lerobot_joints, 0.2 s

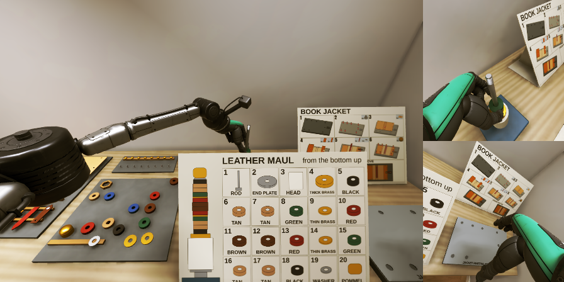R joints 88 110 -55 128 -92 78 -144, 379 -425 251, 0 0 -100, 97 -26 -1, 96, tips 15 -12 123, 21 106 124, 4 106 125, -13 107 122, -28 104 102. L joints 100 17 -89 65 92 -47 40, 648 -77 161, -14 -44 -89, -96 30 1, 16, tips 16 -25 124, 15 -68 125, 6 -45 63, -10 -43 56, -22 -42 51. Torso joints 230. Base. Camera 157 6 466, 87 6 -49, 7 -100 -1
{"right_j1.pos": 88.3, "right_j2.pos": 109.9, "right_j3.pos": -54.8, "right_j4.pos": 128.0, "right_j5.pos": -92.4, "right_j6.pos": 78.1, "right_j7.pos": -143.8, "right_grip.pos": 100, "right_thumb_x.pos": 15.0, "right_thumb_y.pos": -12.0, "right_thumb_z.pos": 123.1, "right_index_x.pos": 21.1, "right_index_y.pos": 105.6, "right_index_z.pos": 124.2, "right_middle_x.pos": 3.9, "right_middle_y.pos": 106.3, "right_middle_z.pos": 125.3, "right_ring_x.pos": -12.5, "right_ring_y.pos": 106.7, "right_ring_z.pos": 121.6, "right_little_x.pos": -28.1, "right_little_y.pos": 104.4, "right_little_z.pos": 102.2, "left_j1.pos": 100.0, "left_j2.pos": 16.8, "left_j3.pos": -89.2, "left_j4.pos": 65.0, "left_j5.pos": 91.8, "left_j6.pos": -47.3, "left_j7.pos": 40.2, "left_grip.pos": 17, "left_thumb_x.pos": 15.8, "left_thumb_y.pos": -25.1, "left_thumb_z.pos": 124.0, "left_index_x.pos": 15.0, "left_index_y.pos": -67.5, "left_index_z.pos": 125.4, "left_middle_x.pos": 6.4, "left_middle_y.pos": -44.9, "left_middle_z.pos": 62.8, "left_ring_x.pos": -10.4, "left_ring_y.pos": -42.9, "left_ring_z.pos": 55.8, "left_little_x.pos": -21.9, "left_little_y.pos": -41.6, "left_little_z.pos": 50.8, "t1.pos": 229.6, "forward.pos": 0.0, "left.pos": 0.0, "turn_left.pos": 0.0}

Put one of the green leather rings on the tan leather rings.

{"right_j1.pos": 88.3, "right_j2.pos": 109.9, "right_j3.pos": -54.8, "right_j4.pos": 128.0, "right_j5.pos": -92.4, "right_j6.pos": 78.1, "right_j7.pos": -143.8, "right_grip.pos": 100, "right_thumb_x.pos": 14.9, "right_thumb_y.pos": -12.0, "right_thumb_z.pos": 123.1, "right_index_x.pos": 21.1, "right_index_y.pos": 105.6, "right_index_z.pos": 124.3, "right_middle_x.pos": 3.9, "right_middle_y.pos": 106.3, "right_middle_z.pos": 125.3, "right_ring_x.pos": -12.6, "right_ring_y.pos": 106.7, "right_ring_z.pos": 121.6, "right_little_x.pos": -28.2, "right_little_y.pos": 104.3, "right_little_z.pos": 102.2, "left_j1.pos": 100.0, "left_j2.pos": 16.8, "left_j3.pos": -89.2, "left_j4.pos": 65.0, "left_j5.pos": 91.7, "left_j6.pos": -47.4, "left_j7.pos": 40.3, "left_grip.pos": 14, "left_thumb_x.pos": 15.8, "left_thumb_y.pos": -25.6, "left_thumb_z.pos": 124.0, "left_index_x.pos": 15.0, "left_index_y.pos": -67.1, "left_index_z.pos": 125.4, "left_middle_x.pos": 6.4, "left_middle_y.pos": -44.7, "left_middle_z.pos": 63.2, "left_ring_x.pos": -10.8, "left_ring_y.pos": -43.4, "left_ring_z.pos": 56.2, "left_little_x.pos": -21.5, "left_little_y.pos": -41.6, "left_little_z.pos": 50.9, "t1.pos": 229.5, "forward.pos": 0.1, "left.pos": -0.1, "turn_left.pos": 0.0}
